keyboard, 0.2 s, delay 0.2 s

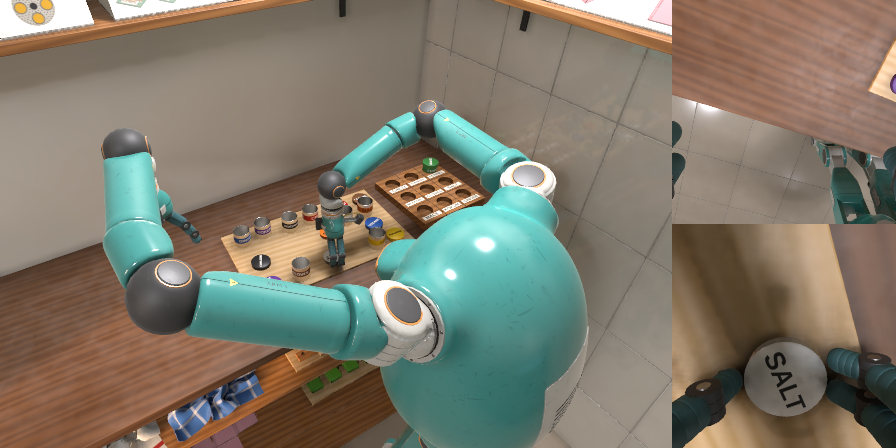R -18 912 966, 1 100 0, 21 0 -98, 54, tips 0 -36 145, 12 36 146, -12 35 146. L -341 626 662, 0 100 0, 68 0 73, 126, tips 0 75 145, 12 -74 147, -12 -74 147. Base. Camera 938, -1 64 77, 100 1 0

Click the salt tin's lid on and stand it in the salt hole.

R> x6 thumb 0 5 1 index 0 -5 1 middle 0 -5 1
